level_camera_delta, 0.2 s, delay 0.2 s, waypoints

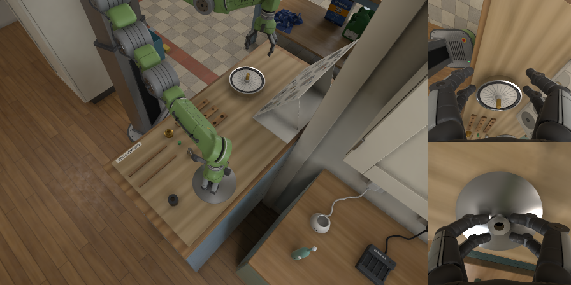R 20 926 361, 0 100 0, 40 0 92, 31, tips 18 -23 131, 18 23 130, -18 24 130, -18 -23 131. L 228 840 987, -6 99 -13, 92 0 -40, 91, tips 18 54 147, 18 -53 147, -18 -54 147, -18 54 146. Base. Camera 1835, 2 87 49, 100 -2 0

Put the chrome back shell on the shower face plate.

R500505500500500500489t500504500i500492500m500494500r500508500 L500500500500498500500t500500500i500500500m500500500r500500500 B500501500
